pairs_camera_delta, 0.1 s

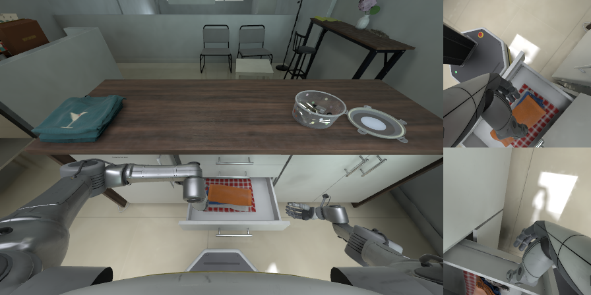R 410 357 895, -91 -17 38, 16 70 70, 52, tips 13 17 134, 25 85 135, 6 85 135, -11 85 131. L -90 231 749, 22 -12 97, 18 -97 -17, 59, tips 12 -13 134, 24 -89 135, 6 -89 136, -11 -89 131. Base. Head 0 49. Camera 1379, 0 -66 -75

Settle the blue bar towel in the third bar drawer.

R: position x=+0 y=+0 z=+0 grip=-1 thumb thumb_x=+0 thumb_y=-1 thumb_z=+0 index index_x=+0 index_y=+1 index_z=+1 | L: position x=+40 y=+5 z=+9 rotation rx=-2.1 ry=-1.7 rz=-1.1 grip=+1 thumb thumb_x=+0 thumb_y=+0 thumb_z=+0 index index_x=+0 index_y=+0 index_z=+0 middle middle_x=+0 middle_y=+0 middle_z=+0 ring ring_x=+0 ring_y=+0 ring_z=+0 | base forward=+0 left=+0 turn_left=+0.0 | head pan=+0.1 tilt=+0.0
